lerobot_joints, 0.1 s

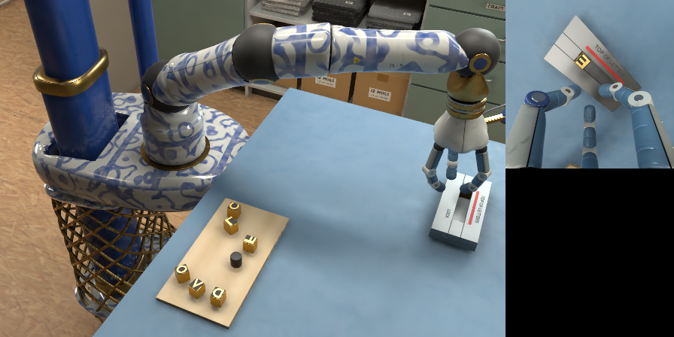R joints -143 -52 -117 58 -48 85 99, 650 -105 932, 10 -4 -99, 6 -100 5, 30, tips 0 -23 146, 20 11 147, -19 11 146. Torso joints 401. Base. Camera 504 -903 1604, -21 72 -66, 96 28 0
{"j1.pos": -143.4, "j2.pos": -52.4, "j3.pos": -117.5, "j4.pos": 58.3, "j5.pos": -48.4, "j6.pos": 85.1, "j7.pos": 99.1, "grip.pos": 21, "thumb_x.pos": 0.0, "thumb_y.pos": -22.8, "thumb_z.pos": 146.5, "index_x.pos": 20.3, "index_y.pos": 11.4, "index_z.pos": 146.7, "middle_x.pos": -19.4, "middle_y.pos": 11.1, "middle_z.pos": 146.1, "t1.pos": 400.8, "forward.pos": 0.0, "left.pos": 0.0, "turn_left.pos": 0.0}

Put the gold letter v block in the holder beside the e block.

{"j1.pos": -125.7, "j2.pos": -44.6, "j3.pos": -110.2, "j4.pos": 79.3, "j5.pos": -47.8, "j6.pos": 74.0, "j7.pos": 89.8, "grip.pos": 21, "thumb_x.pos": 0.0, "thumb_y.pos": -22.7, "thumb_z.pos": 146.7, "index_x.pos": 20.4, "index_y.pos": 11.5, "index_z.pos": 147.0, "middle_x.pos": -19.4, "middle_y.pos": 11.0, "middle_z.pos": 146.2, "t1.pos": 400.8, "forward.pos": 0.0, "left.pos": 0.0, "turn_left.pos": 0.0}
